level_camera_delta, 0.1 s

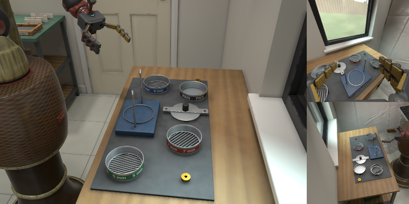R -151 399 956, 64 39 -65, -69 -8 -72, 132. Base. Camera 709, -1 57 82, 100 3 0

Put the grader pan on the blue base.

R509502504501501501460 B500500500
